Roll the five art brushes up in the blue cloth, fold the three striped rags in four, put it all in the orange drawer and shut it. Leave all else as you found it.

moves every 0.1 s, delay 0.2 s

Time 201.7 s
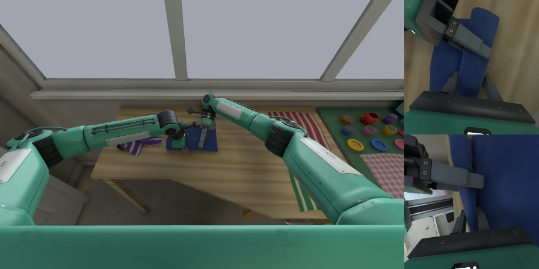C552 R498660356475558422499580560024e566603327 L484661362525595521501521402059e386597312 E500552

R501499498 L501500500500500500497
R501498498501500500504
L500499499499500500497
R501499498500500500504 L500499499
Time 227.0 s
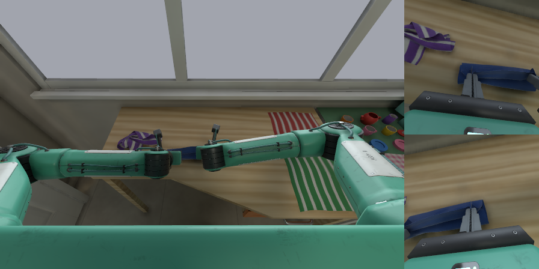C552 R509654349499577564600500501002e601599321 L467653344500577564600499501002e376601301 E500552

hold
hold
hold
hold
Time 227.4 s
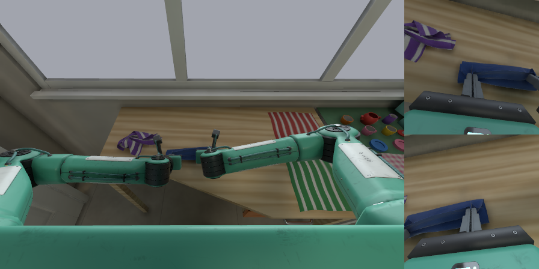C552 R509654348499575567600501502002e601600321 L467654343500574567600499502002e376603300 E500552

R501499499502501499500 L500499499502500501500
R501499499505501499500 L500499498505500501500
R501499498508500500500 L500500498508500500500
R501498498510500500500e498503500 L500499498509500500500
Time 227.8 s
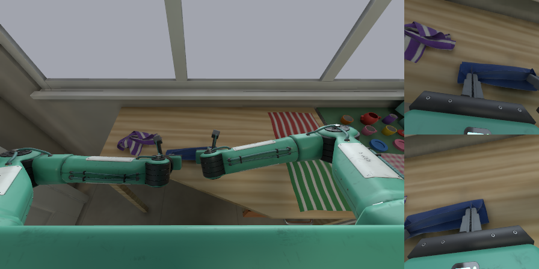C552 R509654348500573569600500501002e600600321 L467654343499572569600500501002e376604300 E500552

R501498498510500500500 L500499497510500500500
R500498498511500500500 L501499497511500500500e502506498
R500499498510500500500 L501499498510500500500
R501499498510500500500 L500499498509499500500
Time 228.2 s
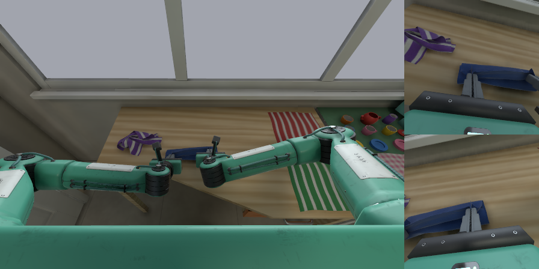C552 R509654347499562578600500501002e599602321 L468654342500562579600499501002e376606298 E500552

R501498498507500500500 L500499498507499500500
R500499498505500500500 L500499498505500501500
hold
R501499499 L500499499501500500500
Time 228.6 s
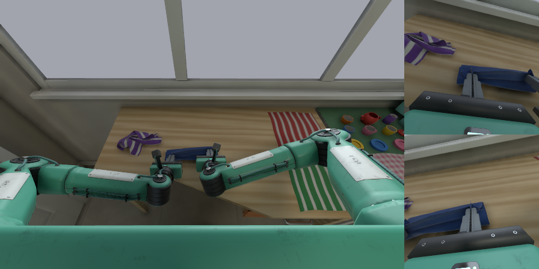C552 R509654347499553585600500501002e598604320 L468654342499553585600500501002e377608297 E500552

hold
hold
R501500499500500500510 L500500499500500500510
hold
